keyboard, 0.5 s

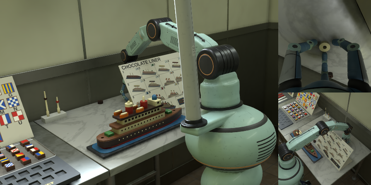R -76 593 1786, 0 100 0, -59 0 -81, 46, tips 0 -31 147, 27 16 147, -27 15 147. Base. Camera 1430, -2 30 95, 100 6 0

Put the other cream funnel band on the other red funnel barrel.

> f4 x8 thumb 0 5 0 index -4 -2 0 middle 4 -3 0
